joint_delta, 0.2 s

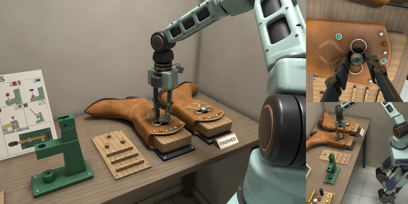R joints 58 53 50 91 -45 58 -91, 522 -238 912, 0 0 -100, -99 -11 0, 37. Torso joints 378. Base. Camera -23 380 1345, 63 -65 -42, -72 -69 0

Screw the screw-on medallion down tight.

R525528548500452525277500
